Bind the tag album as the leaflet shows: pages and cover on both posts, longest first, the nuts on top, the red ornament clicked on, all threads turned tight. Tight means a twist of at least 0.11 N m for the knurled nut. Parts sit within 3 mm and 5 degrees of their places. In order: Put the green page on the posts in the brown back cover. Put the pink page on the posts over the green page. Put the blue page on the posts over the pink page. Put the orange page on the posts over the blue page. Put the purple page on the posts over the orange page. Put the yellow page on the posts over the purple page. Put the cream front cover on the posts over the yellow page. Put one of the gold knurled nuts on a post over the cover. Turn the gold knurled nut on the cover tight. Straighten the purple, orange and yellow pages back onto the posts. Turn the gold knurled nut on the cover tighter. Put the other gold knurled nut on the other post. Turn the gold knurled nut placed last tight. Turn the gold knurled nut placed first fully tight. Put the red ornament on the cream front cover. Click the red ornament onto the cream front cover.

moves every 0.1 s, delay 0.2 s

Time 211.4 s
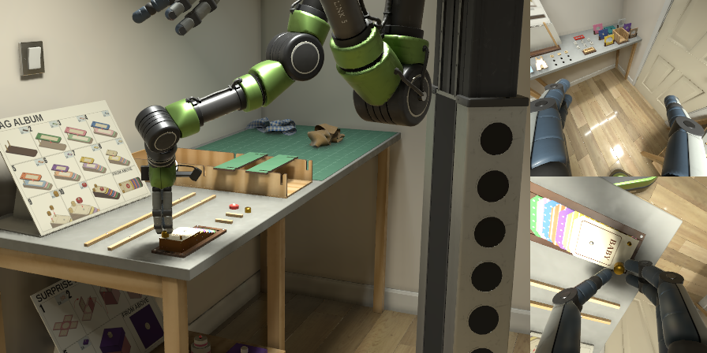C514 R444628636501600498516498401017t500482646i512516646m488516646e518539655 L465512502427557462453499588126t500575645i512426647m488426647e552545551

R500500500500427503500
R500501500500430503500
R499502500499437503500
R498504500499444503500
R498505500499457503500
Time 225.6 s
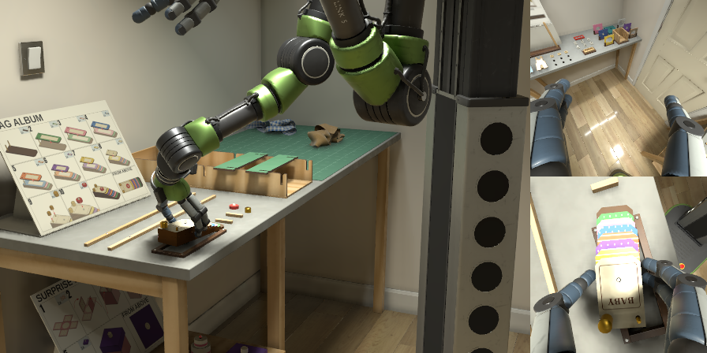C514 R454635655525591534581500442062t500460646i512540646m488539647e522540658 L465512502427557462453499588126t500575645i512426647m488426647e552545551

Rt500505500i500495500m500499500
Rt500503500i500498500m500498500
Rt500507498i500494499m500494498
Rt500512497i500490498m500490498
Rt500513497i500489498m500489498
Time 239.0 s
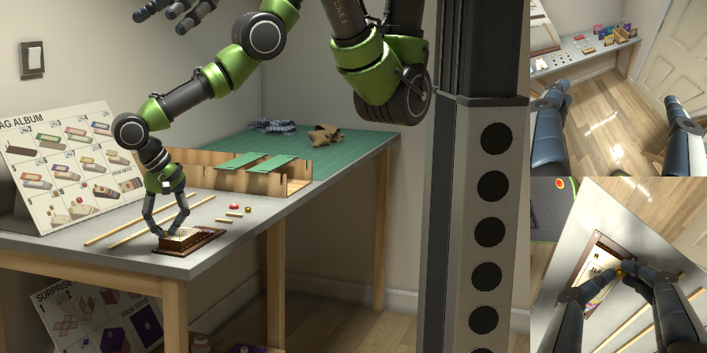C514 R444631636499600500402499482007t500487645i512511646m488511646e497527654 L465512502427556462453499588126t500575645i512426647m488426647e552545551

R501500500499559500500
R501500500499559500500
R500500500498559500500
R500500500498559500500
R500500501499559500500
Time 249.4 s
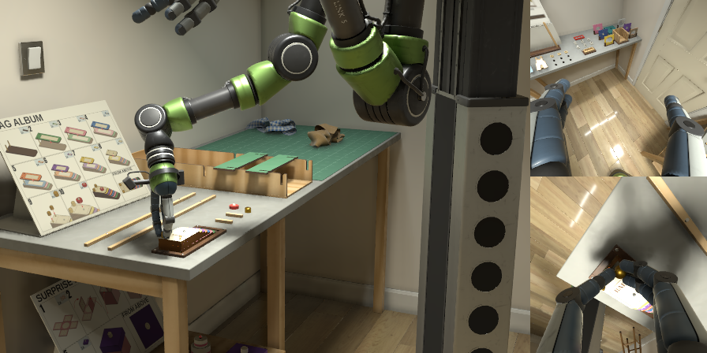C514 R444631635500600502472499596007t500487645i512510646m488512646e515539665 L465512502427557462453499588126t500575645i512426647m488426647e552545551

R500499501498563502500
R500499501499561502500
R500499501499558502500
R500499501499551502500
R500499500499544503500i500502500m500496499
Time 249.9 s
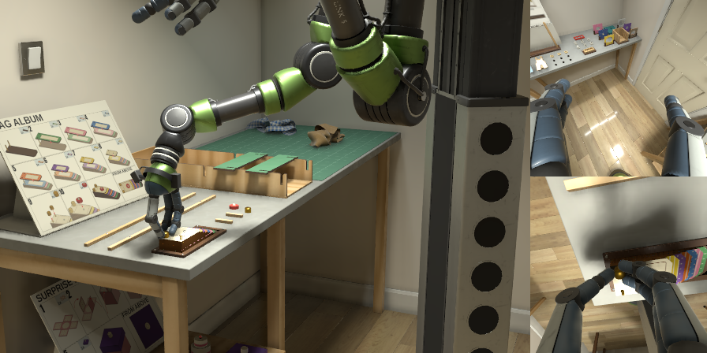C514 R444631635501600501553498584007t500486645i512508646m488511646e530544667 L465512502427557462453499588126t500575645i512426647m488426647e552545551

R499499500499534503500
R499499500499524502500
R499499500499514502500
Rt500506498i500498500
hold
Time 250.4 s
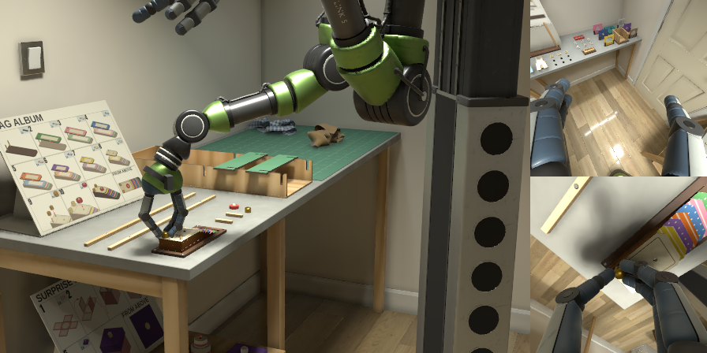C514 R444631635500600500588500547007t500486645i512510646m488512646e536545667 L465512502427556462453499588126t500575645i512426647m488426647e552545551

hold
hold
hold
R501499501500497500500t500503499i500498499m500496499
R501498501500492500500t500501500i500499500m500499500
R501496501500480500500t500499500i500501500m500501500
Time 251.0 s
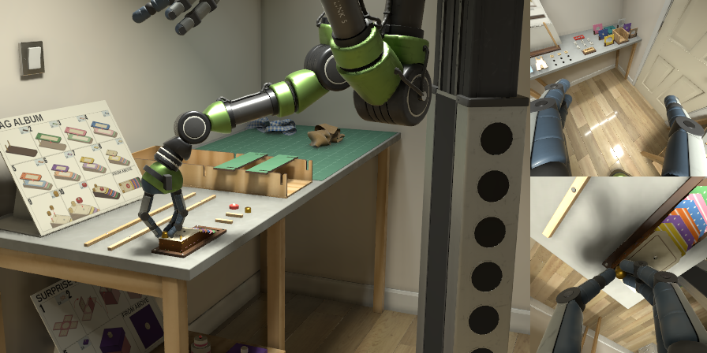C514 R443631635499600500590501544007t500487645i512510646m488513647e537545667 L465512502427556462453499588126t500575645i512426647m488426647e552545551

R501494500500466500500t500498500i500503500m500502500
R502492500500452500500t500497500i500504500m500503500
R502491499500442500500i500503500
R501493499499433501500
R500494499499427501500i500502500
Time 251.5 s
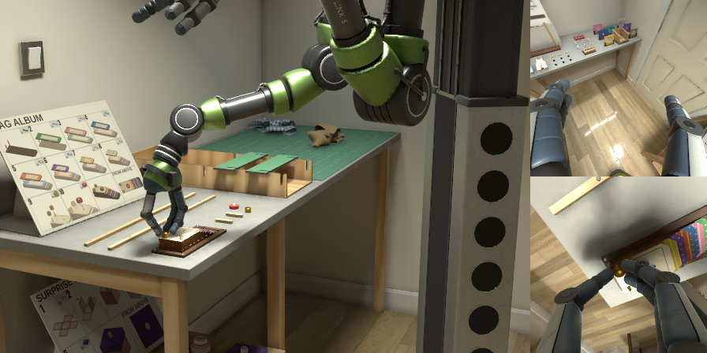C514 R444629636501600501560499580013t500484645i512514646m488515647e534544667 L465512502427556462453499588126t500575645i512426647m488426647e552545551

R501497499499423500500i500502500
R501497499499421500500t500499500i500502500
R501498500499421499500
R502498501500421499500
R502498502500421498500
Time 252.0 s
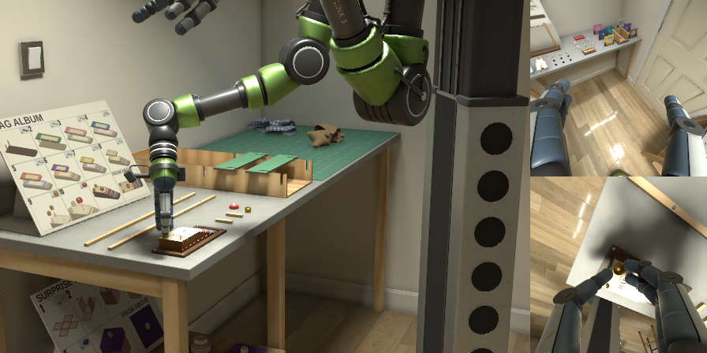C514 R444628635498600501472498596016t500483645i512516647m488516647e521541666 L465512502427557462453499588126t500575645i512426647m488426647e552545551

R503498502501421498500
R503497502501420498500
R503497502502420498500
R502498502502420499500
R502500502502421499500
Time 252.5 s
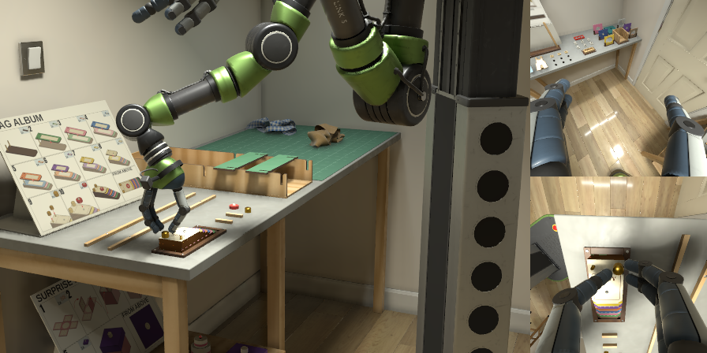C514 R444628636498600499402498520016t500483645i512516647m488516647e503532660 L465512502427557462453499588126t500575645i512426647m488426647e552545551

R501502502502428499500
R501504503503437500500
R501505503502453500500
R501506502502468500500
R501504501501481500500
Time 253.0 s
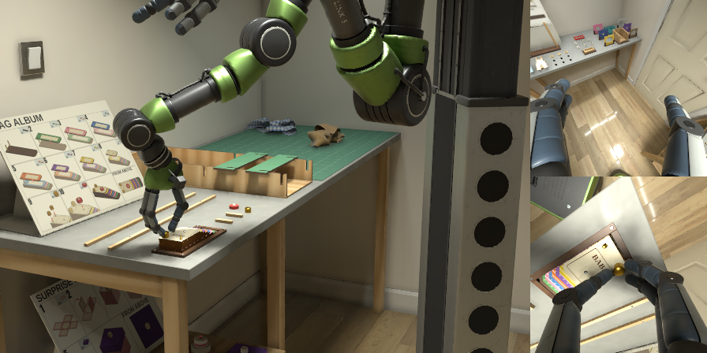C514 R444629636499600499429499429016t500483645i512516647m488516647e501530652 L465512502427557462453499588126t500575645i512426647m488426647e552545551

hold
hold
hold
R501500501
hold
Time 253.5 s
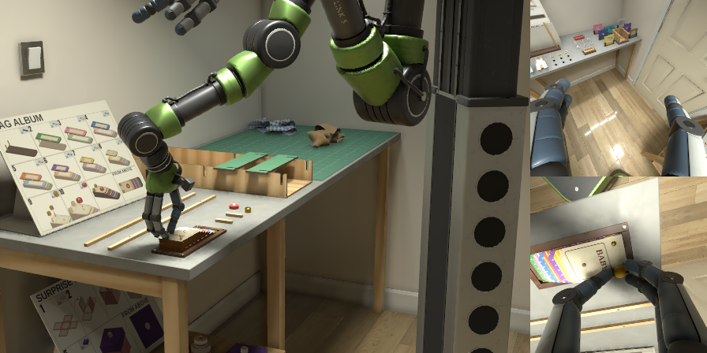C514 R444631636500600500447500415016t500483645i512516647m488516647e503531651 L465512502427557462453499588126t500575645i512426647m488426647e552545551

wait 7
Ri500499500m500498500
Rt500505500i500495500m500494500
hold
Ri500495500m500494499
Ri500500499m500494499
R502499501t500503499i500497499m500497499
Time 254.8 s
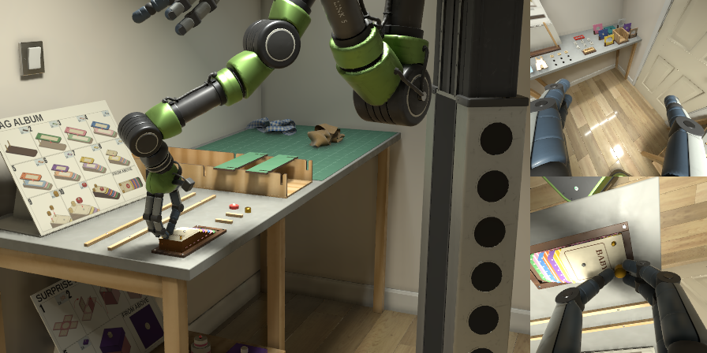C514 R444631636500600500447500415009t500486646i512513647m488511647e503531651 L465512502427557462453499588126t500575645i512426647m488426647e552545551

Rt500506497i500495498m500496498
R502499501500503500500t500504498i500496499m500498499
R501499501500507500500i500496499m500497499
R501499501500515500500
R501499501500523500500
R502499500500533500500
R502499500500541500500
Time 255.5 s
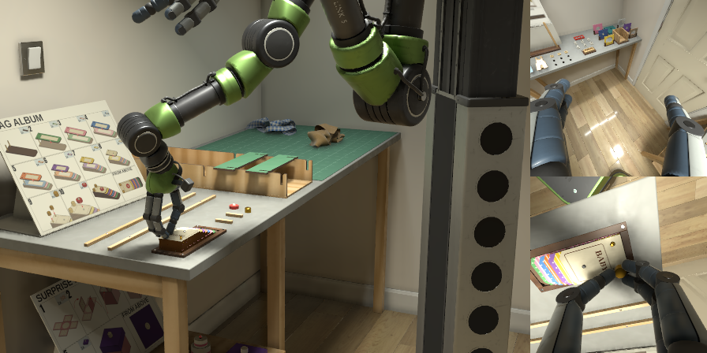C514 R444631636500600500441500419008t500487645i512513647m488511647e502530651 L465512502427557462453499588126t500575645i512426647m488426647e552545551

R502499500499548500500
R502499500499552500500
R502499500499556500500
R501499500499557499500t500504499i500499500m500495498
R501499501499556499500t500505499
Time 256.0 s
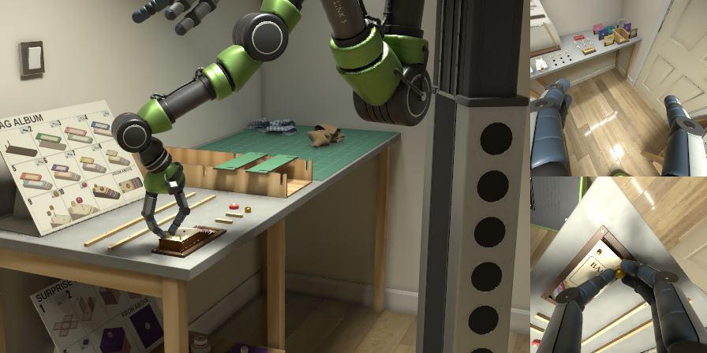C514 R444631636499600500407499462007t500487645i512511646m488511647e497527653 L465512502427557462453499588126t500575645i512426647m488426647e552545551

R501499501499554499500m500493497
R502499500499550500500
R502499500499544500500t500505498m500493497
R502499501499535500500m500493497
R502500501499526500500
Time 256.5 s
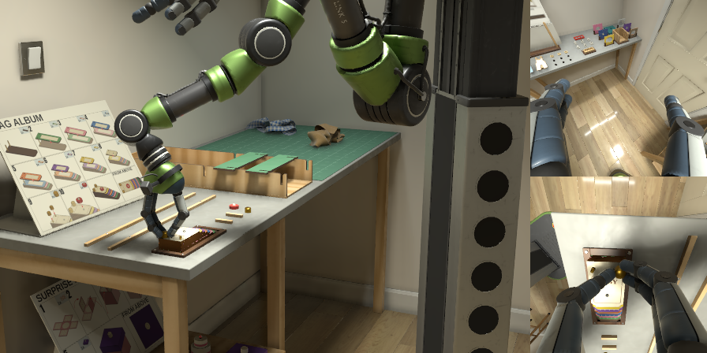C514 R444631635499600500407499536007t500487645i512510646m488512647e501531659 L465512502427557462453499588126t500575645i512426647m488426647e552545551

R501500501500517500500
R501500501500510500500
Rm500492497
hold
hold
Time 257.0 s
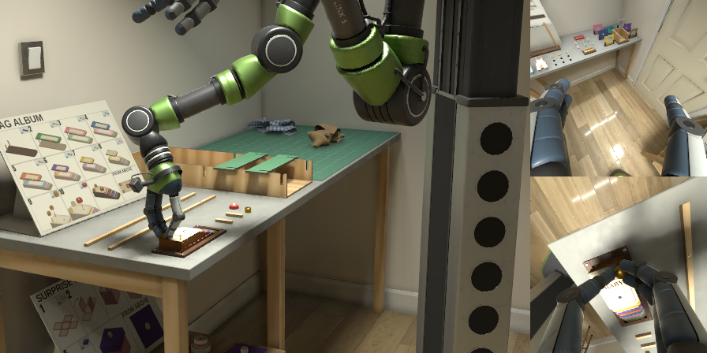C514 R444631635500600500425500566007t500487645i512510646m488512647e506534662 L465512502427556462453499588126t500575645i512426647m488426647e552545551

hold
Rt500503499m500494498
Rt500501500m500498500
Rt500499500i500501500m500501500
Rt500498500i500503500m500503500
Rt500497500i500504500m500504500
Rt500497500i500504500
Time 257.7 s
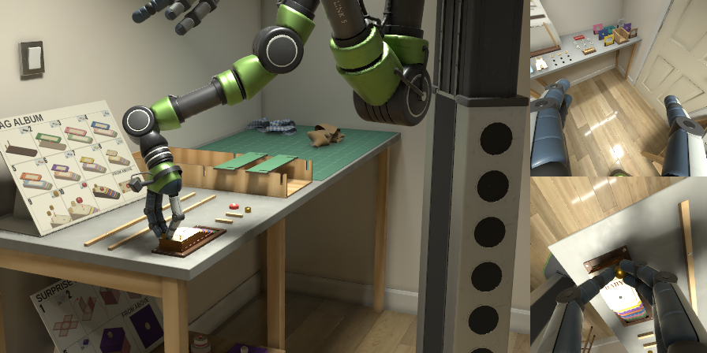C514 R444631635499600500426500567008t500486645i512510646m488513647e507535662 L465512502427557462453499588126t500575645i512426647m488426647e552545551

Ri500503500m500503500
Rt500499500i500502500m500503500
R501499501i500501500m500503500
hold
R501498501500499500500m500501500
R501497501500496500500m500499500
R501497501500491500500i500501500m500499500
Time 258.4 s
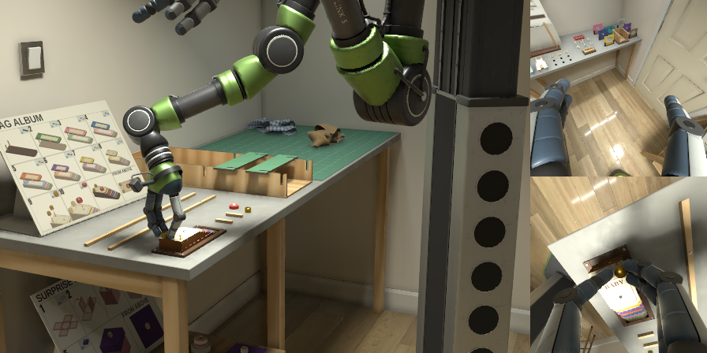C514 R445631635500600500426500567016t500483645i512515646m488517647e507535662 L465512502427557462453499588126t500575645i512426647m488426647e552545551

R501495501500480500500
R501493501500468500500t500499500
R501492501500453500500
R501492501500442500500
R501493501501435500500
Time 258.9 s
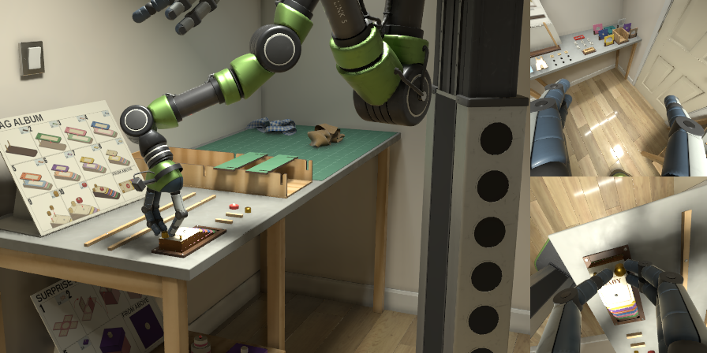C514 R445630636499600500415499553016t500483645i512516646m488517647e505533661 L465512502427556462453499588126t500575645i512426647m488426647e552545551

R501495502501431500500
R502498502501430499500
R502500501501431499500
R502503501502439499500
R502505502502449500500
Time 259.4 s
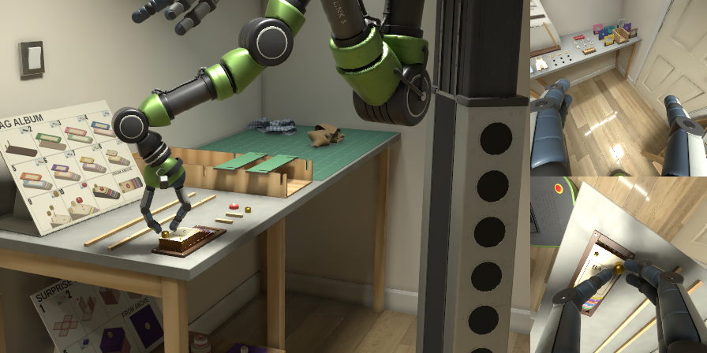C514 R444628636498600499405498469017t500483645i512516646m488517647e500530655 L465512502427557462453499588126t500575645i512426647m488426647e552545551

R501506502501464500500
R501506501501477500500
R501504501500488500500
hold
hold
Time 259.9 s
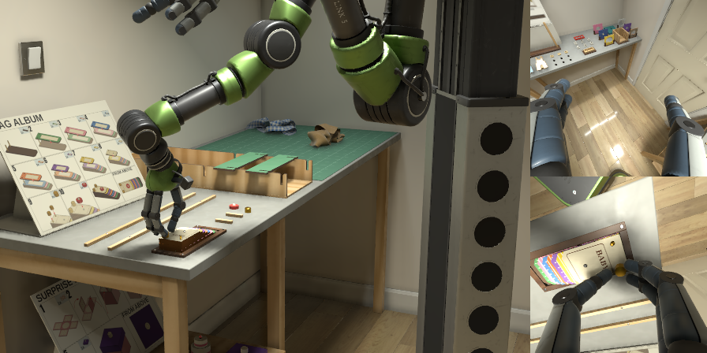C514 R444630636500600500443500418017t500483645i512516646m488517647e504531651 L465512502427557462453499588126t500575645i512426647m488426647e552545551

hold
hold
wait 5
R500500501t500504500i500496500m500495500
R499500501m500494500
Rt500504500i500496500
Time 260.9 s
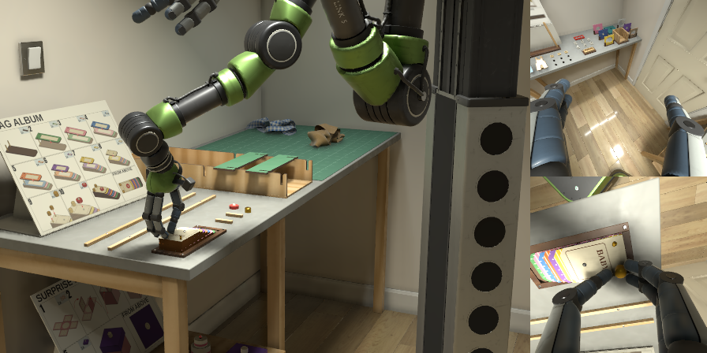C514 R444631636500600500447500415017t500483645i512516646m488517647e504531651 L465512502427557462453499588126t500575645i512426647m488426647e552545551

Rt500505500i500498500m500494499
Rt500499500i500501500m500494500
Rt500499500
Rt500502499i500498499m500499499
Rt500507498i500495499m500498498
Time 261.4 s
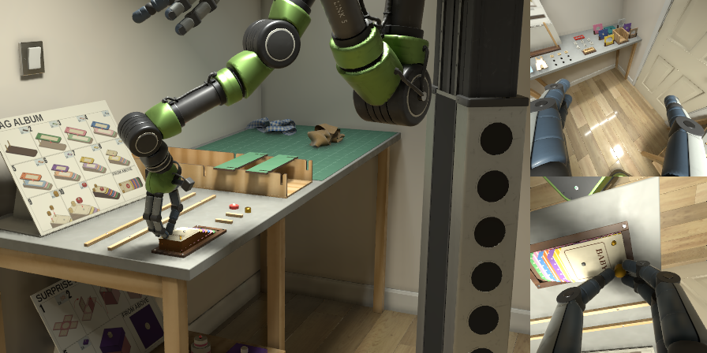C514 R444631636499600500447499415009t500486646i512514647m488510647e503531651 L465512502427556462453499588126t500575645i512426647m488426647e552545551

Rt500505498i500496499
Rt500504499
hold
R501499501t500505498i500495498m500496498
R501500501500501500500t500510496i500492497m500493497
R501501501500503500500t500514494i500489496m500490496
R501501501500508500500i500489496
R501501501500513500500t500513494i500488495
R502501501500521500500t500515493i500486494
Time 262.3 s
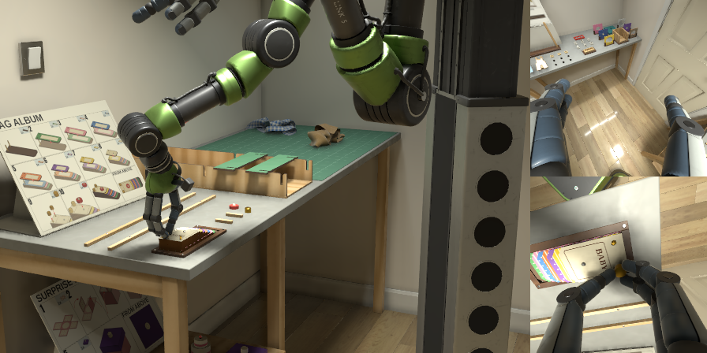C514 R444631636500600500446500416005t500488645i512513646m488508646e503530651 L465512502427557462453499588126t500575645i512426647m488426647e552545551

R502501501500530500500t500516492i500485493m500492496
R502501501500540500500i500485494
R502501500500549500500m500492497
R502501500500554500500t500516493m500493498
R502501500499557500500
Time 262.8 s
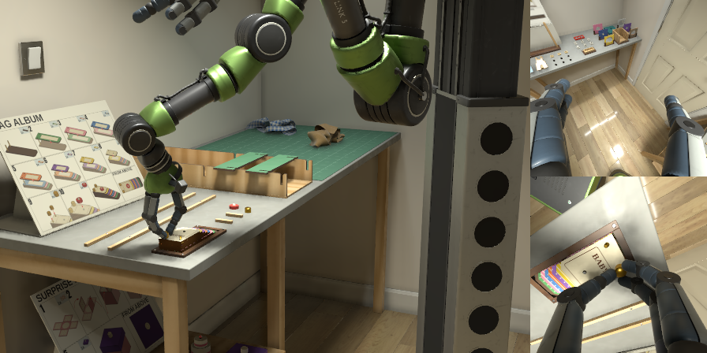C514 R444631636499600500423499436003t500489644i512513646m488505645e498527651 L465512502427556462453499588126t500575645i512426647m488426647e552545551

R502501500499558500500
R502501499499558500500
R501501499499552500500
R501501499499544500500i500484494m500496498
R501501500499532500500
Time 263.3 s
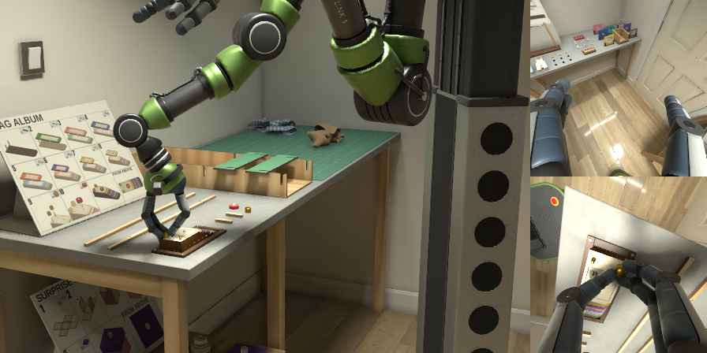C514 R445631636499600500400499505002t500489644i512513646m488504645e497528656 L465512502427556462453499588126t500575645i512426647m488426647e552545551

R500501501499522500500
R501501501499513500500
hold
hold
R501501501500502500500
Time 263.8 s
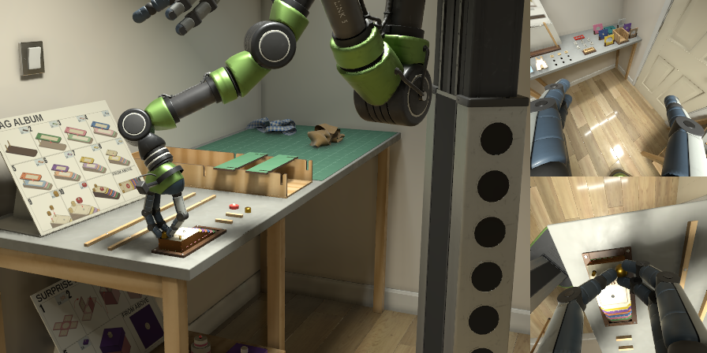C514 R445631635499600500412499547002t500489644i512513646m488504645e502532660 L465512502427556462453499588126t500575645i512426647m488426647e552545551

hold
hold
R501500502t500511495i500488495m500500501
R501499502t500504499i500496499m500500501
R501498502t500499500i500501500m500501500
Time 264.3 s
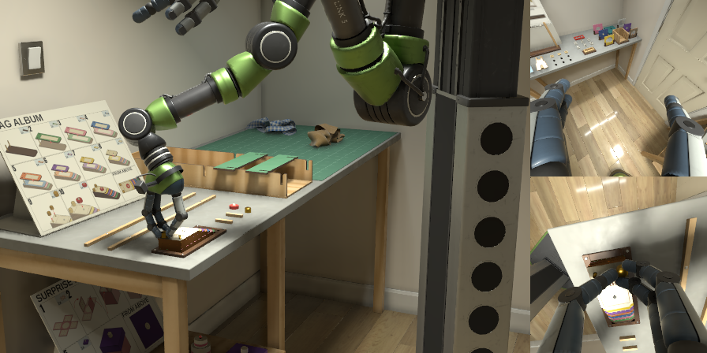C514 R445631635499600500413499549000t500491644i512513646m488502644e503532661 L465512502427556462453499588126t500575645i512426647m488426647e552545551

R501497502500499500500t500498500i500502500m500503500
R500498501500496500500t500497500i500502500m500504500
R500498500500491500500t500497499i500502499m500505500
R500497500500480500500m500505501
R500497500500467500500m500505501
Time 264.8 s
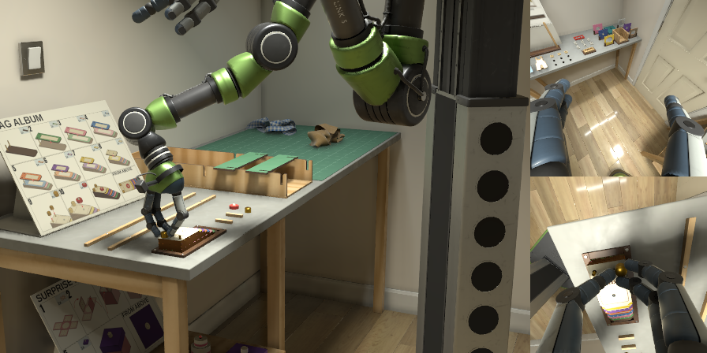C514 R445631636499600500412500547005t500487644i512517647m488503643e503533661 L465512502427556462453499588126t500575645i512426647m488426647e552545551

R500497500500451500500i500499500m500505501
R500497500501439500500t500501500m500505501
R501498500501438500500m500505501
R502500501501444499500m500503501
R502500501501459499500m500502501
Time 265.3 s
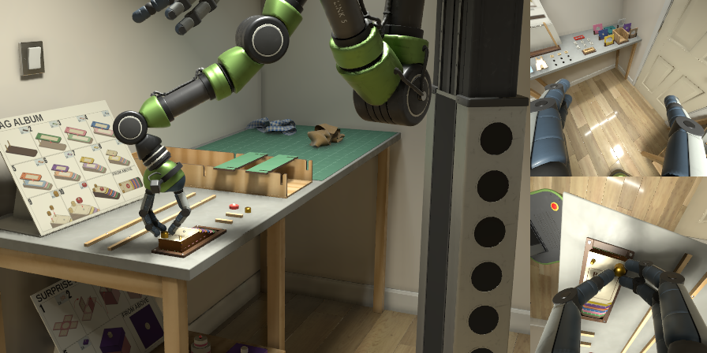C514 R444630636499600500400499494009t500486644i512517646m488507644e498529657 L465512502427556462453499588126t500575645i512426647m488426647e552545551

R502501502501473499500
R502501501500485500500m500501501
Rm500500501
hold
Rm500499500
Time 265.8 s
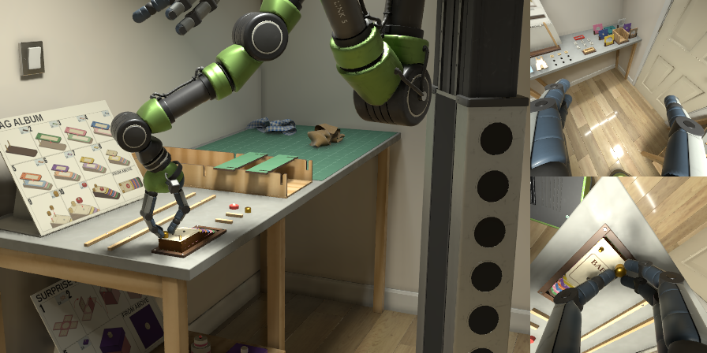C514 R444630636500600500414499449009t500486644i512516646m488509644e497527652 L465512502427556462453499588126t500575645i512426647m488426647e552545551

Rm500498500
hold
Rm500498500
Rt500500501m500497500
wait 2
Rm500497499
R502500501t500498501i500497500m500502502
Ri500496500m500503502
R502500502i500496500
Ri500496500m500502500
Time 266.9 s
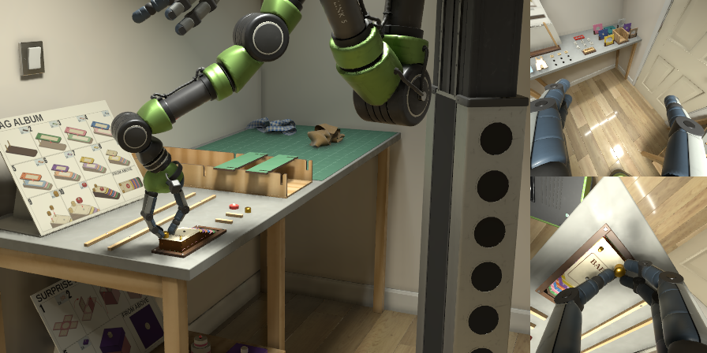C514 R444631636499600500415499448010t500485645i512515646m488509646e498527652 L465512502427557462453499588126t500575645i512426647m488426647e552545551

Rt500502500i500499500m500498500
Rt500505498i500497498m500496498
Rt500506498i500497498m500495498
hold
Rt500503499i500497499m500496499
Rt500502500m500497500
hold
Rm500497499
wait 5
R502499502
hold
hold
hold
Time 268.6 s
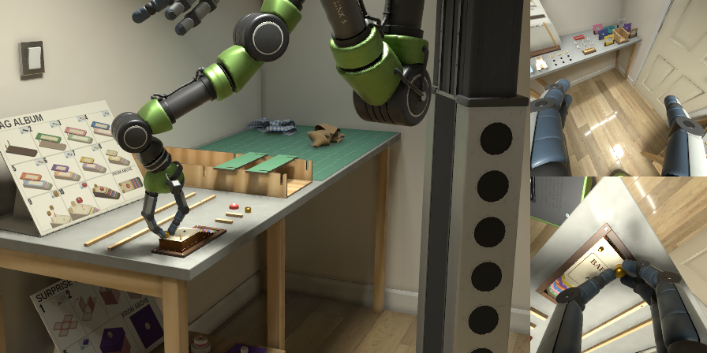C514 R444631636499600500415499448008t500486645i512513646m488509647e498527652 L465512502427557462453499588126t500575645i512426647m488426647e552545551

R502500501500501500500t500503498m500496498
R502500501500503500500t500507497i500493498m500493497
R502501501500507500500t500513494i500488496m500488495
R502502501500511500500
R502501501500518500500t500514493i500487495m500487494
R502501501500526500500i500486494
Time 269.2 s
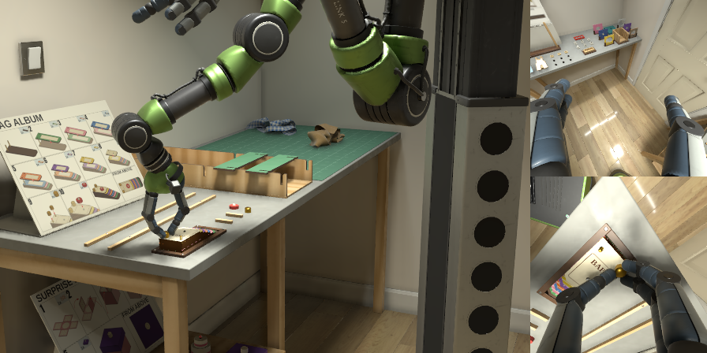C514 R444631636499600500413499451005t500488644i512513646m488508646e497527652 L465512502427557462453499588126t500575645i512426647m488426647e552545551

R502501501500535500500
R502501500500543500500
R501500500500548500500i500488495m500493497
R501500500499549500500
R501500500499545500500
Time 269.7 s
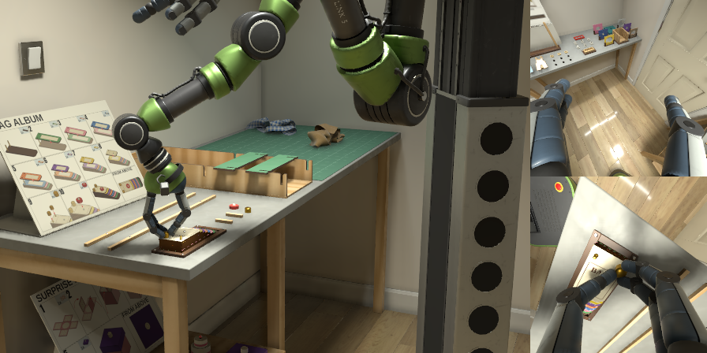C514 R445631636499600500401499485002t500489644i512512646m488504644e496527654 L465512502427556462453499588126t500575645i512426647m488426647e552545551

R501500500499538500500
R501500500499528500500
R501500501499520500500
R501500501
R501500501500506500500i500487495m500495498
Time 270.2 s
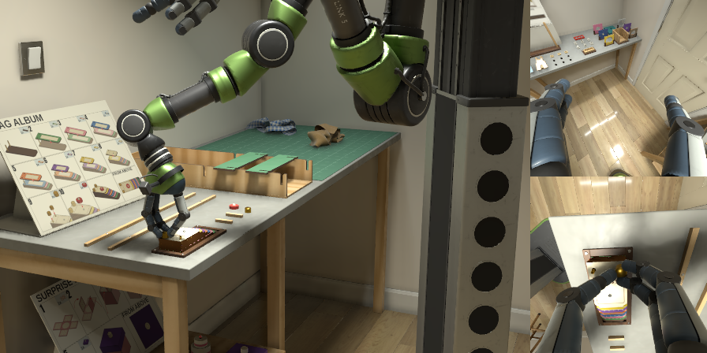C514 R445631636499600500408499540002t500489643i512513646m488503644e502531660 L465512502427556462453499588126t500575645i512426647m488426647e552545551

hold
hold
hold
R501499501t500510496i500490497m500496499
R501498501t500503499i500496499m500499500
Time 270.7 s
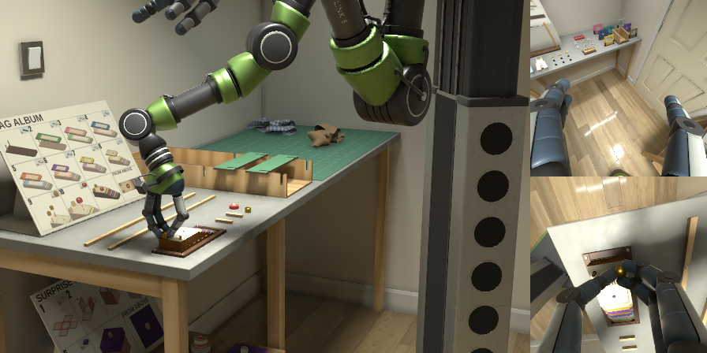C514 R445631636499600500413499549002t500489643i512513646m488504644e503533661 L465512502427556462453499588126t500575645i512426647m488426647e552545551

R501497501t500499500i500501500m500501500
R501497501t500498500i500502500m500502500
R500497500500497500500t500497500i500502500m500503500
R500497500500491500500i500501499
R500497500500479500500i500500499
R501497500500466500500m500501499
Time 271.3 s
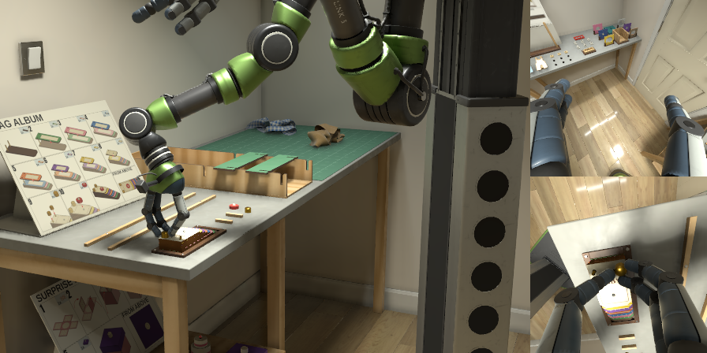C514 R445631636499600500412499548008t500486644i512516647m488506645e504533661 L465512502427556462453499588126t500575645i512426647m488426647e552545551

R500497501500450500500t500502500
R501496501501436500500
R501497501501427500500i500498500
R501498501501424500500
R501499502501431499500m500501501
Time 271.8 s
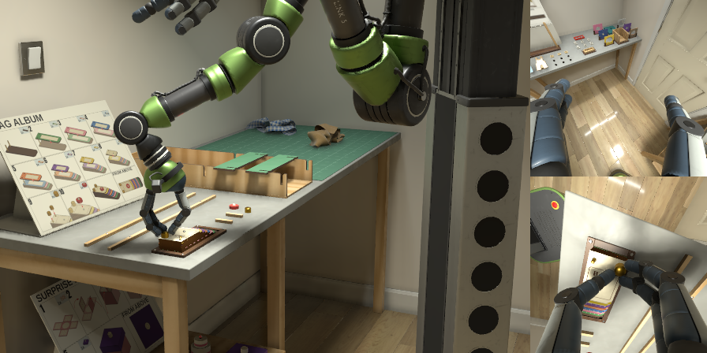C514 R444630636499600499400498491008t500487644i512516646m488507644e499529657 L465512502427556462453499588126t500575645i512426647m488426647e552545551

R502500502502441499500m500502501
R502501501502457500500
R502502501501472500500m500503502
R502502501501485500500
hold
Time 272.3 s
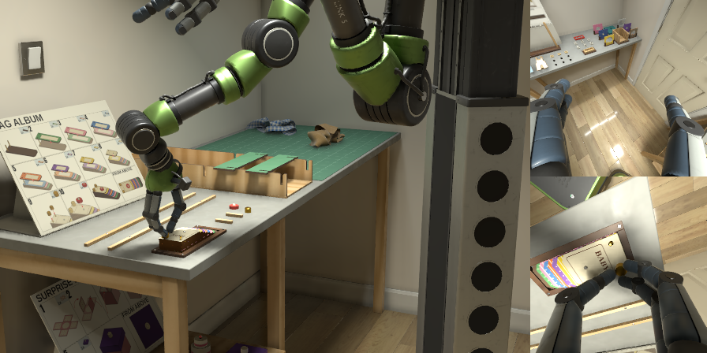C514 R444630636499600500439499421006t500487644i512515646m488505643e503530652 L465512502427556462453499588126t500575645i512426647m488426647e552545551

Rm500505503
R502502500500499500500
Rm500506504
hold
Ri500499500m500507504
R503502501m500508504
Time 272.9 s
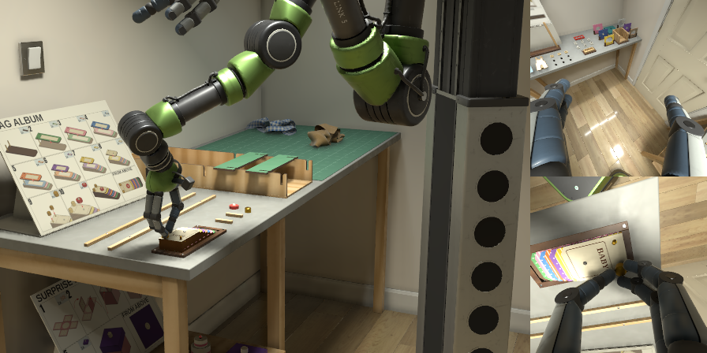C514 R444630636499600500447500415005t500487644i512515646m488504643e504531651 L465512502427556462453499588126t500575645i512426647m488426647e552545551

Rm500509504
hold
Rm500510504
Rt500499499i500500499m500511504
R503500501m500512504
R502497500t500499500m500512505
R502495500m500512505
R502493500m500510503
R501491500m500501499
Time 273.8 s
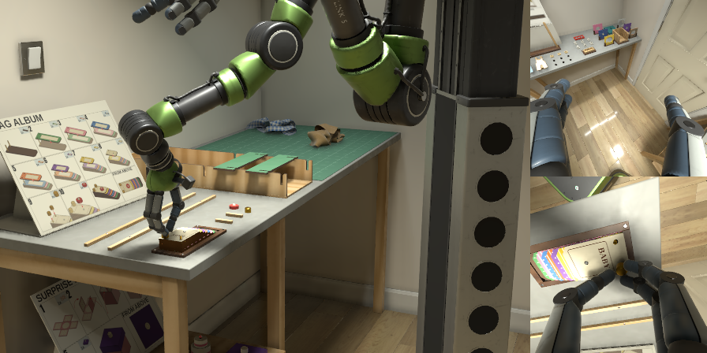C514 R444630636499600500447500415010t500486643i512515645m488512646e505531651 L465512502427557462453499588126t500575645i512426647m488426647e552545551

R501491501t500498501i500501501m500501498
Rt500497501i500502501
R501496501t500496501
Rt500497501m500501500
hold
